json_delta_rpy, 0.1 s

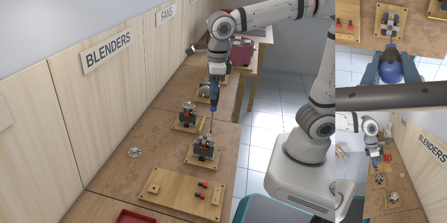R 403 209 299, 0 -1 -100, 42 -91 1, 31. Camera 185 915 695, 41 -73 -55, -87 -49 0

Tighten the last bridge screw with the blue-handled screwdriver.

{"arm": {"position": {"x": 1.8, "y": 0.5, "z": 1.3}, "rotation": {"roll": 0.0, "pitch": 0.0, "yaw": 11.9}, "grip": 0.20}}
